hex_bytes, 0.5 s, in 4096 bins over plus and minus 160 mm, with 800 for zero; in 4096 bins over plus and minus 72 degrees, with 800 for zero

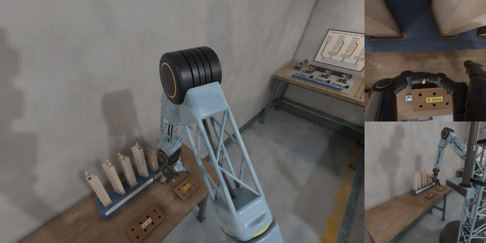R -57 875 540, 0 99 12, 78 -7 62, 0, tips 0 -15 158, 30 100 174, 0 8 160, -30 103 173. Base. Camera 908, 0 64 77, 100 0 0

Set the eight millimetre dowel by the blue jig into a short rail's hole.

80F80A78A800800800FFF8008008008008008008008008008007DF80E800800800
